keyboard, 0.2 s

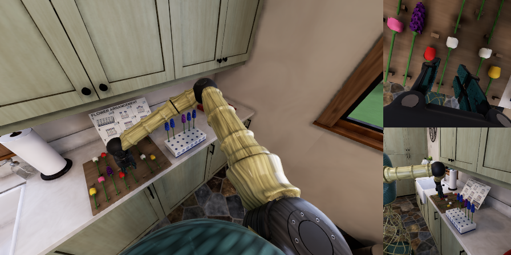R -376 675 439, -13 98 16, 77 -1 63, 41. Base. Camera 770, 0 64 77, 100 0 0

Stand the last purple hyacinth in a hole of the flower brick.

> a36 f6 s26 k6 l5
